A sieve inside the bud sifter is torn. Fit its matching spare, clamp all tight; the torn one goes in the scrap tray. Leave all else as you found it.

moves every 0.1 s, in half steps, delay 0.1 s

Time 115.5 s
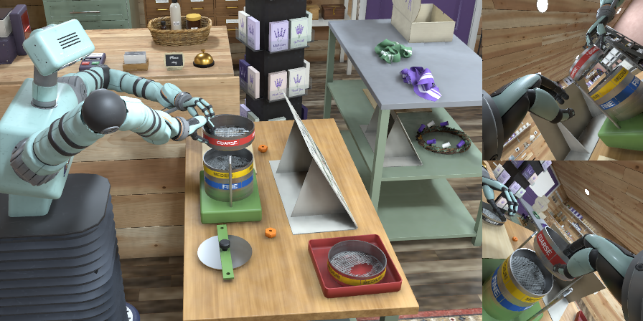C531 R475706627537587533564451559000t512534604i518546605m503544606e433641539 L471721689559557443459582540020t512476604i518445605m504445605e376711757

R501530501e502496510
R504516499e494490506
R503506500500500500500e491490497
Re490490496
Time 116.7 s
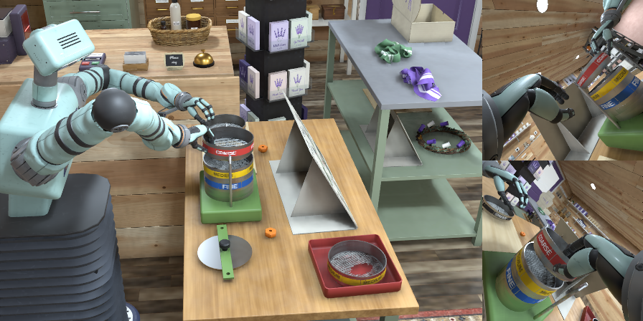C531 R474713628534589530566455560000t512534604i518546605m503544606e436642542 L471721689559557443459582540020t512476604i518445605m504445605e376711757

hold
R503506500501500501500
R501514499501500504500
R501520499501502504500
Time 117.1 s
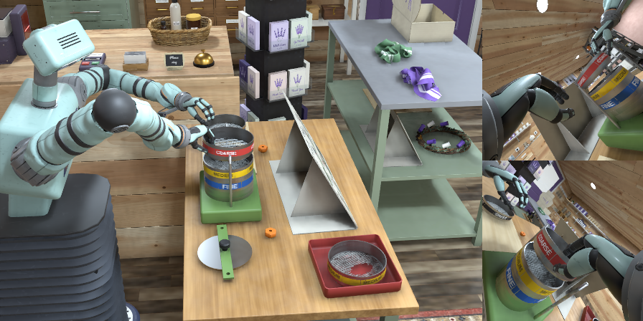C531 R474713628533589531566455560000t512534604i518546605m503544606e436643543 L471721689559557443459582540020t512476604i518445605m504445605e376711757

R501522499
R503520500501500501500
R506514503
R507510504
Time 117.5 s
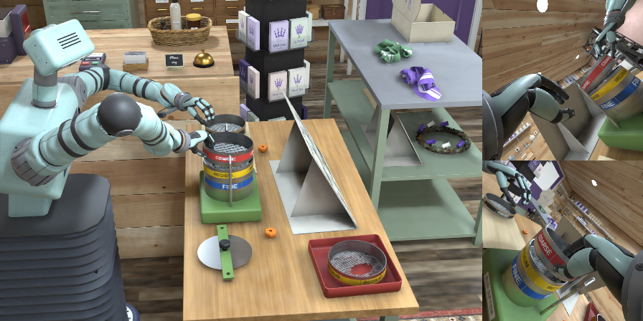C531 R474718628531590531568456559000t512534604i518546605m503544606e439646543 L471721689559557443459582540020t512476604i518445605m504445605e376711757

R506510503501500499500
R506510500504500496500
R504510496506500494500
R501512496506500494500
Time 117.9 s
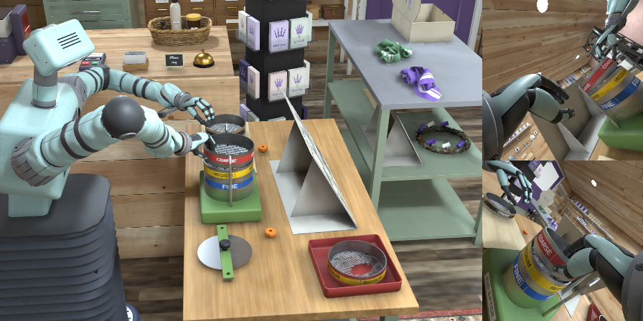C531 R475719629532589532567455559000t512534604i518546605m503544606e440648543 L471721689559557443459582540020t512476604i518445605m504445605e376711757

R500514497507500493500
R500514494507500493500
R500510494506500494500
R500508497504500496500
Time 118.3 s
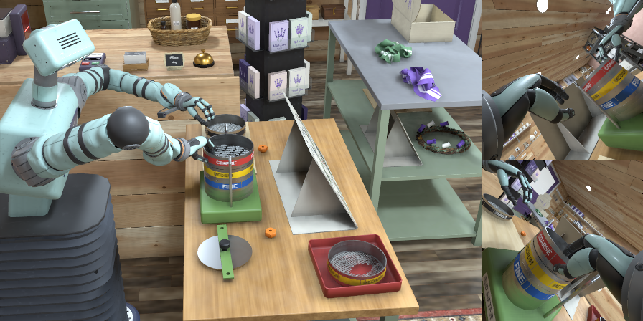C531 R474722629536586535565450557000t512534604i518546605m503544606e443653541 L471721689559557443459582540020t512476604i518445605m504445605e376711757

hold
hold
Rt501511496i500496499m500494497
Rt500504499i500499500m500498499
Rt500499500i500501500m500501500
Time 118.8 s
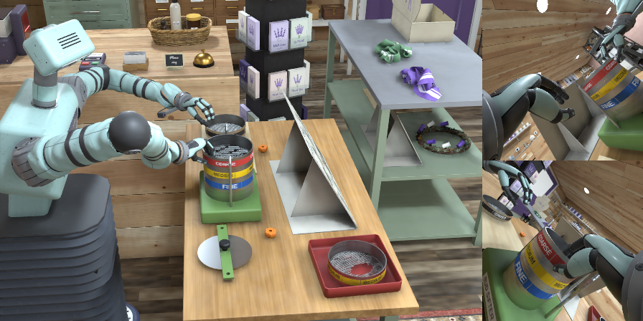C531 R474722628538585537564448556000t513534604i518547605m503544606e443655540 L471721689559557443459582540020t512476604i518445605m504445605e376711757

Rt500499500
Rt500499500i500501500m500502500
R504504499t500498500i500502500m500502500
Rt500495500i500505500m500506500
Rt500491500i500509500m500510499
Rt500493500i500506500
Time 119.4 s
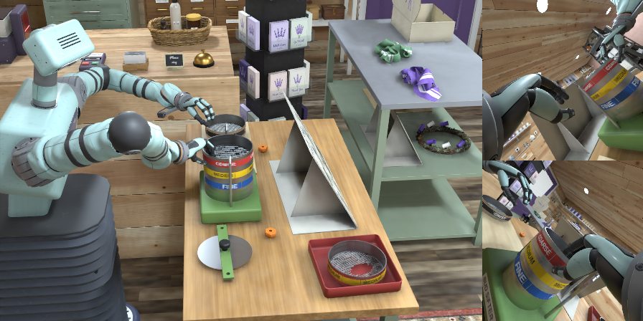C531 R474722628538585537564447556009t512529604i518551605m503549606e443655540 L471721689559557443459582540020t512476604i518445605m504445605e376711757

Rt500496500i500502500m500505499
hold
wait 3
R504502499i500501500
R504494499
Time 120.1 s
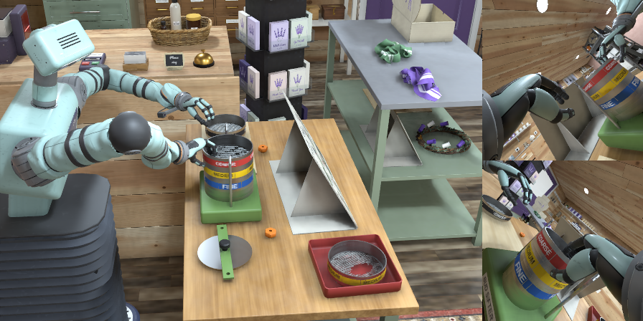C531 R474722628538585537564447556020t512523604i518555605m503556605e443655540 L471721689559557443459582540020t512476604i518445605m504445605e376711757

R504482499
R503466497e473458491
R500454494e463448489
R487454485
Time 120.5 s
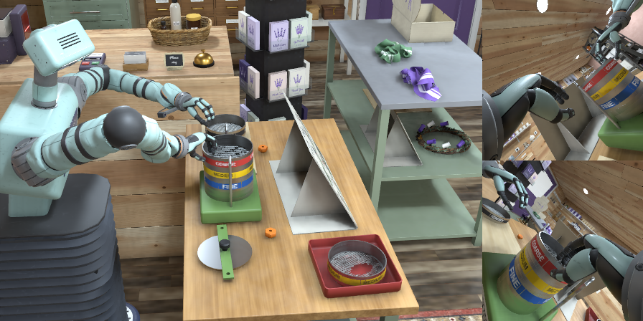C531 R474716628538585537564447556020t512523604i518556605m503556605e441651539 L471721689559557443459582540020t512476604i518445605m504445605e376711757

R477464469499500501500t500497500i500503500m500503500
R479488452497504506500t500491500i500508500m500508500
R488512438495508511500t500490500i500510500m500510500
R507532429490512516500t500492500e460488461
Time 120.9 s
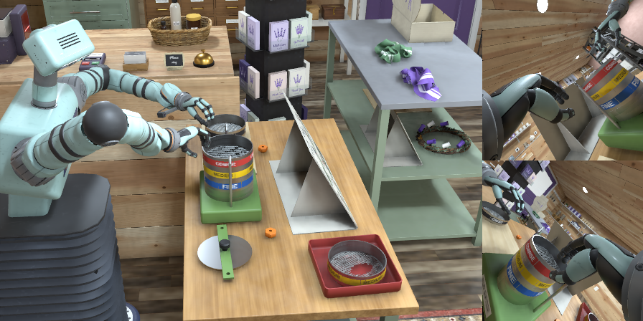C531 R469710620536587535567450555031t512518604i518561605m503561605e433645532 L471721689559557443459582540020t512476604i518445605m504445605e376711757

R527548429486516520500e471500464
R538556429485518521500e481518459
R541558429485518524500e485524461
R540556427485518524500e485524463
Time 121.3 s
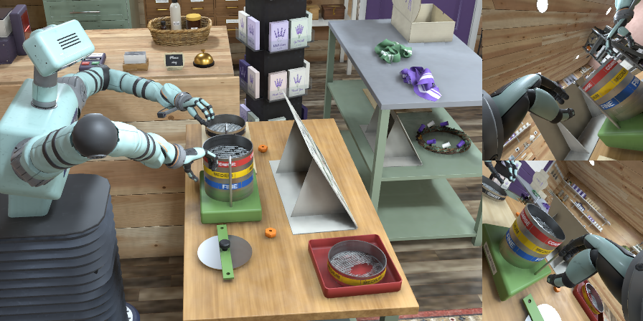C531 R474721604526594522579466551042t512512604i518566605m503567605e429648524 L471721689559557443459582540020t512476604i518445605m504445605e376711757

R540558427485518521500e488526466
R540560427485518521500e491528472
R541558429485520521500e492528473
R538558434486518520500e495532476
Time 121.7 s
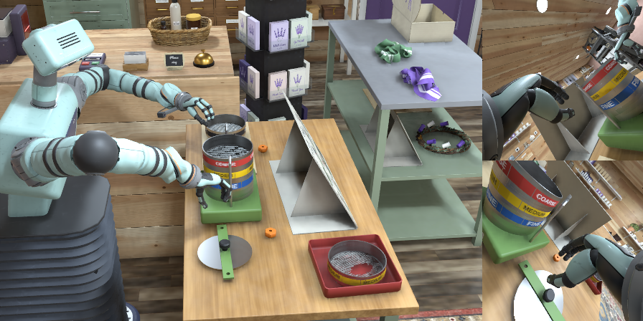C531 R482733587511599509590486541042t512512604i518567605m503567605e429655519 L471721688559557443459582540020t512476604i518445605m504445605e376711756

R532558441486514517500e498524484
R522548460490510513500
R514536480
R508520491499502501500
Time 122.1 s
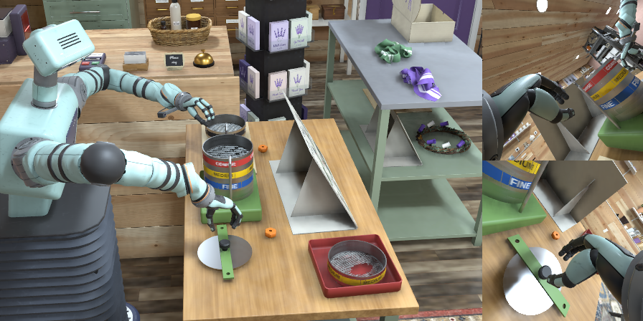C531 R487744577500600501594500534042t512512604i518567605m503567605e432661518 L472721688559557443459582540020t512476604i518445605m504445605e376711757

R504508496
hold
hold
R504516499499498501500
R504530499499496501500
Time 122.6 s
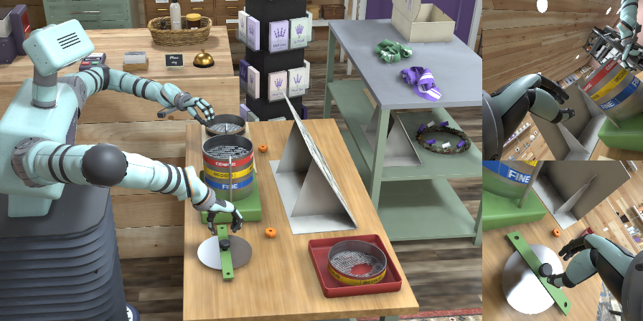C531 R487746576500600501594500533042t512512604i518567605m503567605e433662518 L471721688559557443459582540020t512476604i518445605m504445605e376711757

R504544499500496500500
R504550499500496500500
R503540497
R503524497
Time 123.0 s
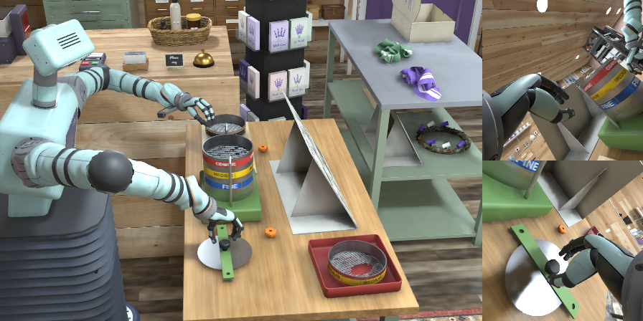C531 R487754576500600500593500536042t512512604i518567605m503567605e436667519 L471721688559557443459582540020t512476604i518445605m504445605e376711757

R504514499
hold
hold
R503502500t500504500i500498500m500498500
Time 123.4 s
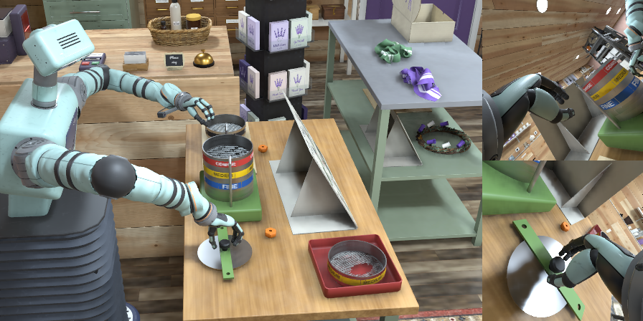C531 R487757576500600500593500536042t512512604i518567605m503567605e436670519 L471721688559557443459582540020t512476604i518445605m504445605e376711757

Rt500506500i500495500m500495500
hold
Rt500505500i500496500m500496500
Rt500504500i500496500m500496500
Rt500504500i500496500m500496500
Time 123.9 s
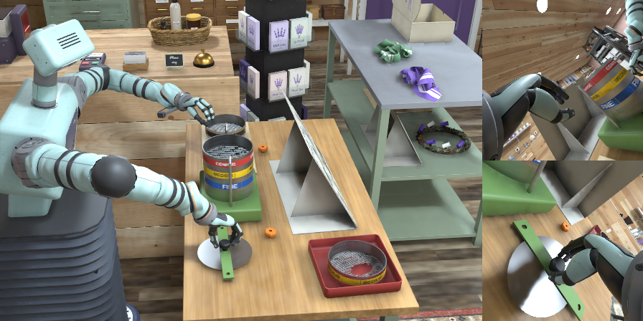C531 R487757576500600500593500536031t512518604i518562605m503562605e436669519 L471721688559557443459582540020t512476604i518445605m504445605e376711757

Rt500504500i500496500m500496500
Rt500504500i500501500m500496500
Rt501500500i500499500m501500500
Rt501506498i500496499m501499499
Rt501512497i500491498m500497499
hold
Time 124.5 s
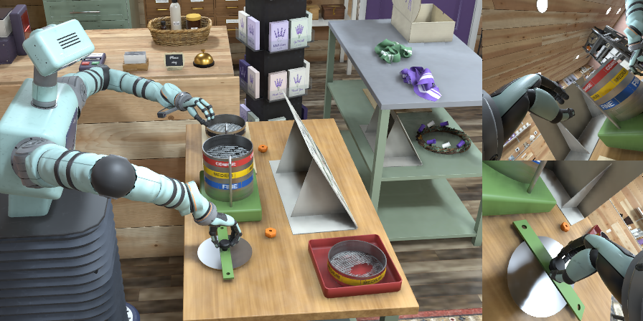C531 R487757576500600500593500536025t513521604i518559605m504558605e436669519 L471721688559557443459582540020t512476604i518445605m504445605e376711757

Rm500496499
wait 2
R504500499t501511497i499492498
R504496499t501512497
R504486499t501513497i499491498m500496499
R503478500t501514496i499490498m500495499
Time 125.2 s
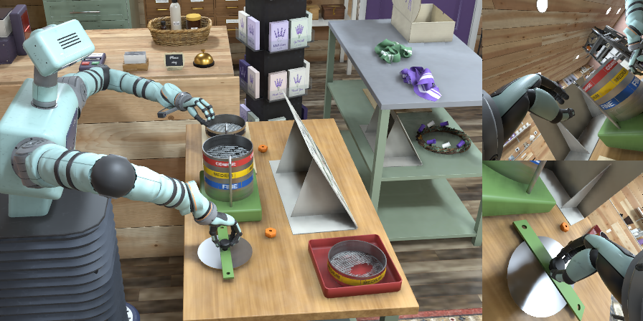C531 R487756576500600500593500536023t513522604i518559605m503558605e436669519 L472721688559557443459582540020t512476604i518445605m504445605e376711757

R501472499t501515496e476468488
R504466499
R503470500m501495498
R503480500e474488478
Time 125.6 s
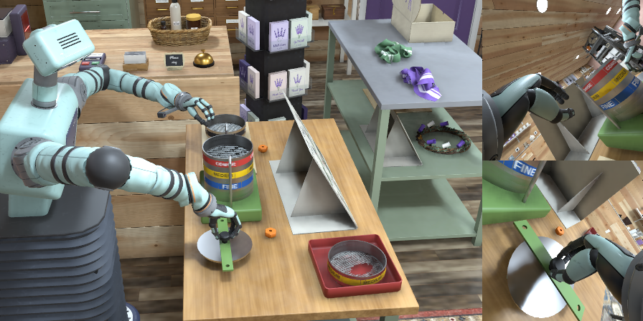C531 R487749576500600500593500536023t513522604i518559605m503558605e434664519 L471721688559557443459582540020t512476604i518445605m504445605e376711757

R504490499
R504498499
hold
hold
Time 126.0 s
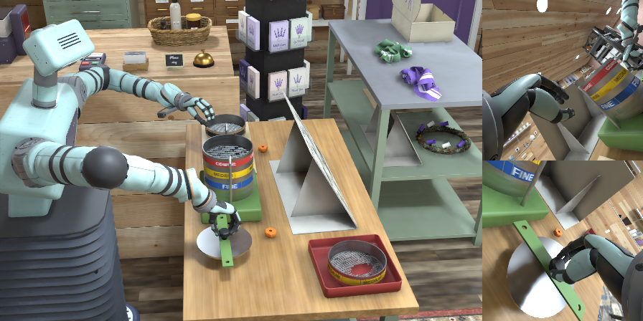C531 R487747576500600500593500536023t513522604i518559605m504558605e433663518 L472721688559557443459582540020t512476604i518445605m504445605e376711757

R504484499
R503466500
R504440501
R504418501e454468475
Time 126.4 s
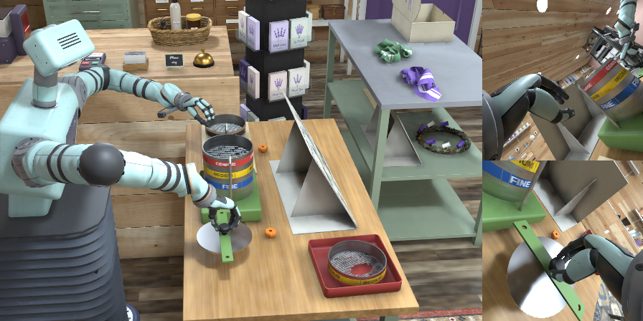C531 R487741576500600500593500536023t513522604i518559605m504558605e432661517 L472721688559557443459582540020t512476604i518445605m504445605e376711757

R503404503
R503398503
R504396504
R506398506
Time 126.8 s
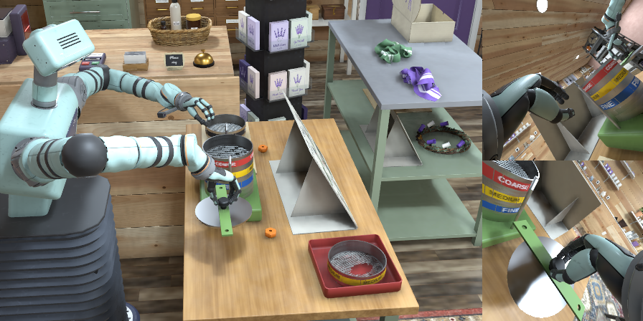C531 R487719577500600500593500536023t513522604i518559605m504558605e425654515 L471721688559557443459582540020t512476604i518445605m504445605e376711757

R506408514
R506420525
R507444551e495462526
R506470575e508458544
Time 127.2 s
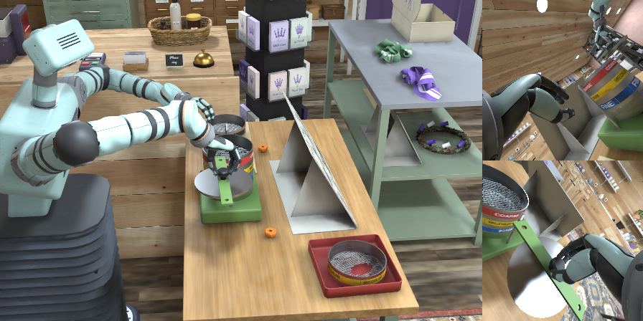C531 R487700581500600500593500536023t513522604i518559605m504558605e421648517 L471721688559557443459582540020t512476604i518445605m504445605e376711757

R506488592499502499500 L504504501
R507498602
R509500603501502499500
R506500603
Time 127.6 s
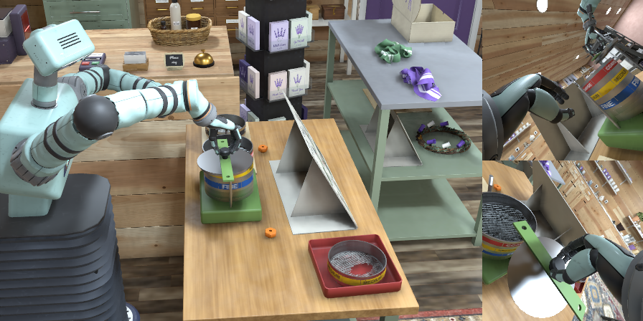C531 R488698602500600499594500535023t513522604i518559605m504558605e429641532 L471721689559557443458582540020t512476604i518445605m504445605e376711757

R506500603
R507502602501502499500e509474586
R507504599e503476586
R507504593
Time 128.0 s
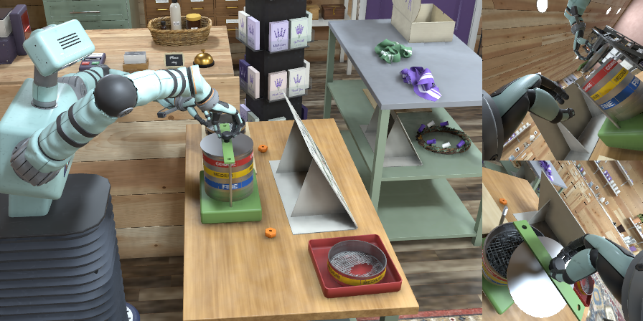C531 R489698625500600499594500534023t513522604i518559605m504558605e435638552 L471721689559557443458582540020t512476604i518445605m504445605e376711757

R505512572
R505520547501502499500
R506520523
R506516506
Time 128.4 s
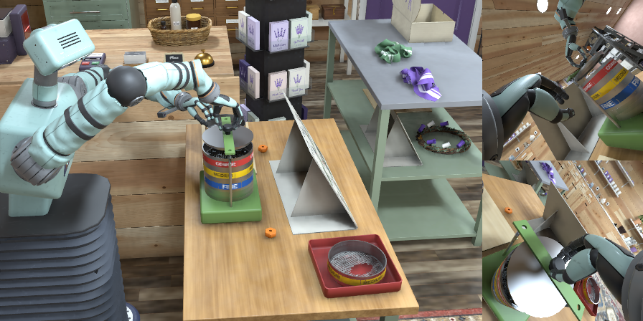C531 R489701640501600499594500533023t513522604i518559605m504558605e439639567 L471721689559557443459582540020t512476604i518445605m504445605e376711757

hold
R503502500
R503500500
hold
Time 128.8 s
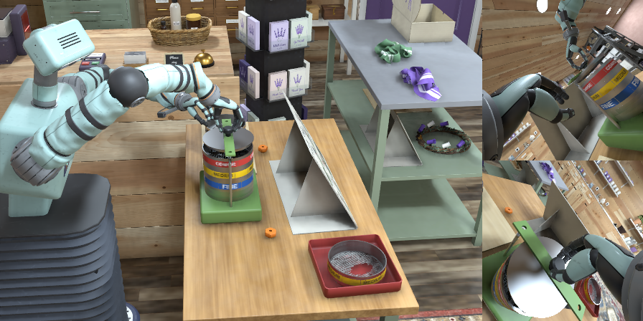C531 R489702640501600500594499533023t513522604i518559605m504558605e439640568 L471721689559557443459582540020t512476604i518445605m504445605e376711757

hold
R504502499501500501500
hold
R504502499
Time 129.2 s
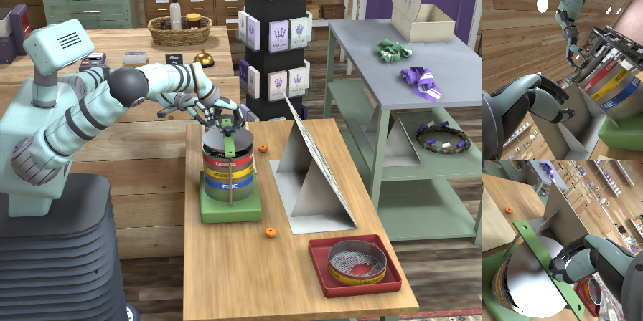C531 R489703640501600500594499533023t513522604i518559605m504558605e439640568 L471721689559557443459582540020t512476604i518445605m504445605e376711757

R503504500500500503500
R503508500
R503510500
R504512499
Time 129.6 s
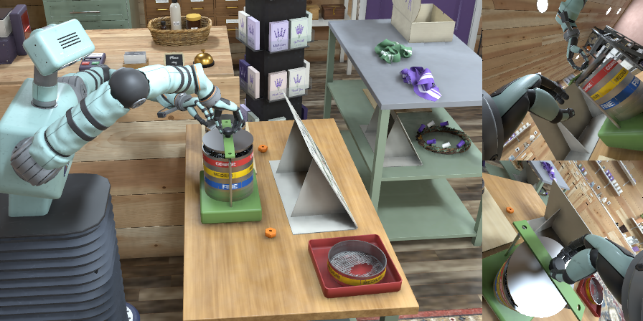C531 R489704640499600500594501533023t513522604i518559605m504558605e440641568 L471721689559557443459582540020t512476604i518445605m504445605e376711757

R504512499
R503510500
R503510500
R503512500
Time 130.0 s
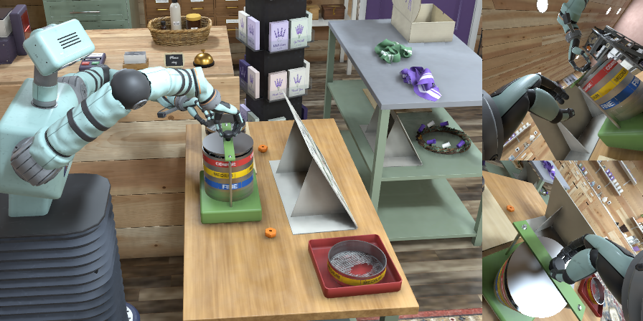C531 R489706640499600500594501533023t513522604i518559605m504558605e440641568 L471721689559557443459582540020t512476604i518445605m504445605e376711757

R503512500
R504510499
R504510499
R504508499
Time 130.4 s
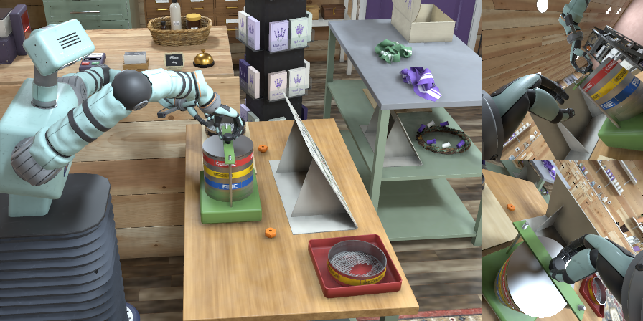C531 R489709640499600500594501533023t513522604i518558605m504557605e441642568 L471721689559557443459582540020t512476604i518445605m504445605e376711757

hold
hold
R504502499
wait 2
R504502499
hold
R504504499t500507498i500495499m500497499 L507504498500498503500t500506500i500494500m500494500
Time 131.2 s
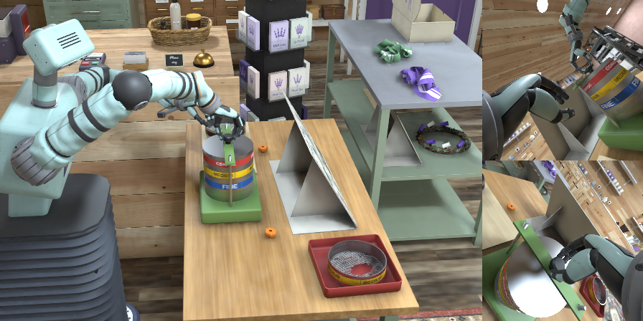C531 R489709640499600500594500533023t513522604i518558605m504557605e441642568 L471721689559557443459582540020t512476604i518445605m504445605e376711757

R504506499t499500500i500499500m500499500 L513508501500494506500t500512500i500489500m500489500
Rt500499500i500501500m500501500 L521512507500486508500
Rt500499500i500502500m500502500 L530516512500478514500
Rt500498500i500502500m500503500 L534518514500474520500
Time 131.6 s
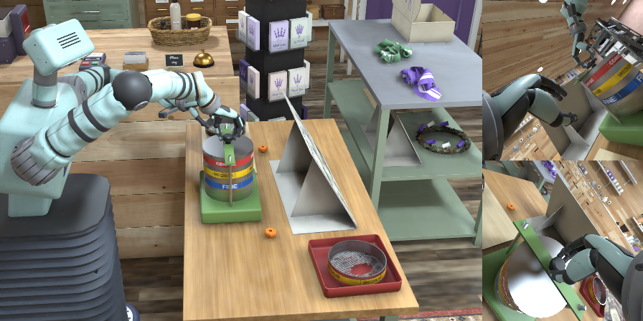C531 R489709640499600500594500533026t513520605i518560606m504558605e441643568 L474723690560560448451580536040t512487604i518435606m504435605e377711757

R504502501t500498500i500503500m500503500 L537520516500472523500
R504494501t500492500i500507500m500507500 L538520518500470523500
R504484499i500505500 L538520518500470523500
R511476488500498500500 L538520518500470523500
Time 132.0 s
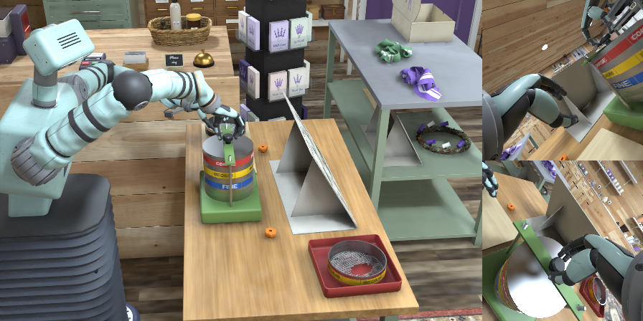C531 R489708640499600500594501533036t513516605i518565606m504564605e441642568 L481727695559570461432570523042t512488604i518434606m504434605e381707757

R521474473500494500500 L540520516500470523500
R535488453500488500500 L540520516500468523500
R550508431500484500500 L540520516500468523500
R558522420501480501500 L541520518500470523500
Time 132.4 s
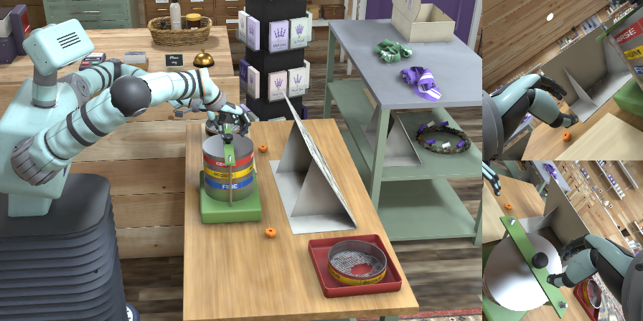C531 R494704632500600500592500539042t513512604i518567606m504567605e441643562 L489731700554580474418557505042t512488604i518434606m504434605e389706755

R562528415501478501500 L540522519502470524500
R562528415500478500500 L539522521502470524500
R561528414499480499500e496532435 L539520521500470523500
R559532416500480500500e496534443 L539520521500470523500
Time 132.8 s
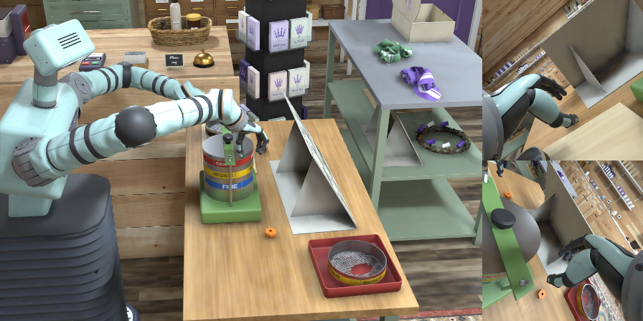C531 R507710614499600500584500554042t513512604i518567606m504567605e445654546 L497736704543589485410541486042t512488604i518434606m504434605e398707752

R558538420500478500500 L540520519502468521500
R550550434500478500500 L541520518502468521500
R536568454499478499500 L540520519500470523500
R522586474499478499500 L540522522500470523500
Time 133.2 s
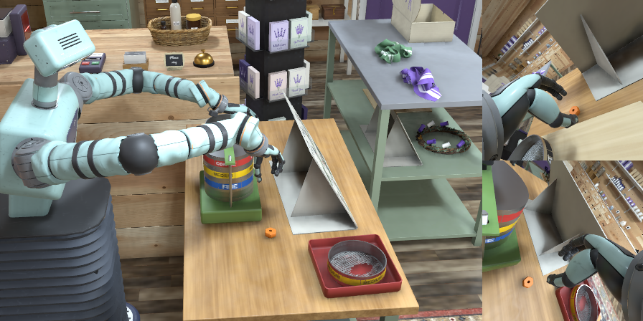C531 R517719598499600500574500567042t513512604i518567606m504567605e447667538 L504740709530595493410526465042t512488604i518434606m504434605e409710746

R513600490500478500500 L540522522502470521500
R507606498500480500500e501548487 L541522520502470521500
R506602500500484497500e501544490 L543522522500470523500
R506586500501488499500e498536490 L541524520500472520500
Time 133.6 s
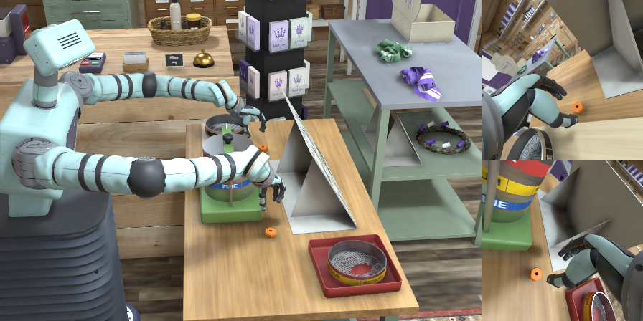C531 R519741596500600500563500578042t513512604i518567606m504567605e450681537 L512745714514599498417510445042t512488604i518434606m504434605e421711736

R506562500500492500500 L536530518502474518500
R506536500 L530530515502480513500
R507516498 L521528510502488507500
R506506500 L511522505500494503500
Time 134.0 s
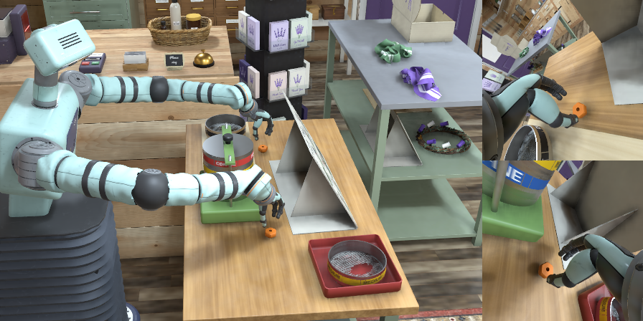C531 R519752596500600500559500581042t513512604i518567606m504567605e451690538 L518750717501600500427501432042t512488604i518434606m504434605e431710725

hold
L507506501
hold
hold
R507518501500498500500 L507518501501504501500
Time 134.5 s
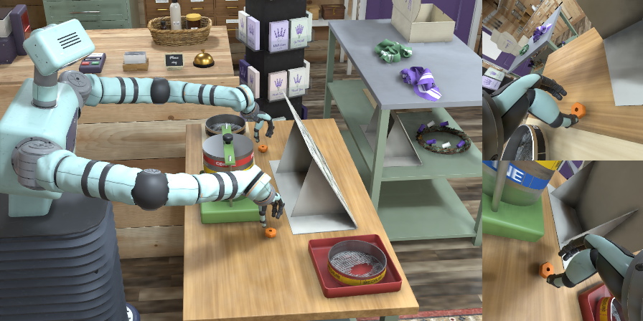C531 R519752596500600500559500581042t513512604i518567606m504567605e451690538 L518752718500600500428500430042t512488604i518434606m504434605e432711723

R507532501500496500500 L506534503501508501500
R507544501500496500500 L504546504500510500500
R508550500500496500500 L504552504500510500500
R508542500 L506542503500506500500
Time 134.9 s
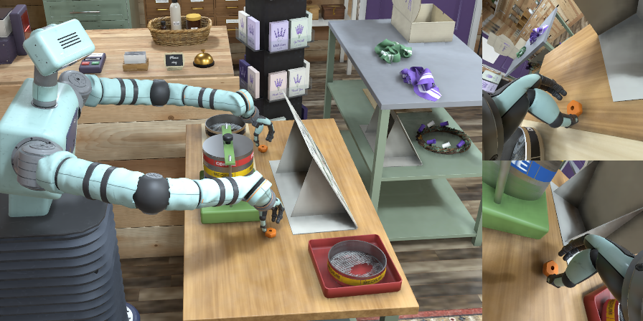C531 R519758596500600500557500582042t513512604i518567606m504567605e451695539 L518758718500600500425500434042t512488604i518434606m504434605e431713723

R508526500 L506526503
R506514500 L506512503
hold
L506506500
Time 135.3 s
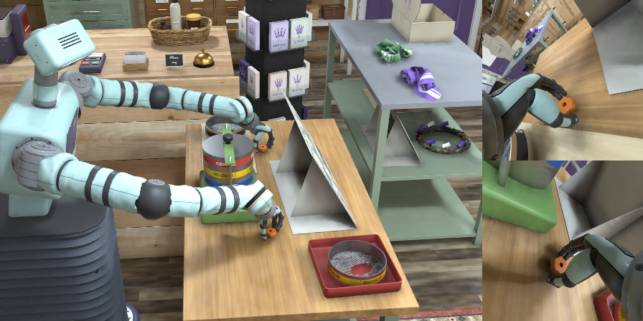C531 R519763596500600500556500583042t513512604i518567606m504567605e451699541 L518763719500600500423500436042t512488604i518434606m504434605e430716723

Rt500504500i500497500m500497500 Lt500496501i500503500m500503500
Rt500506500i500491500m500492500 Lt500491501i500509500m500508500
Rt500506500i500494500 Lt501497500i500502500m500501500
Rt500505500i500494500 Lt501491498i500505499m500503499
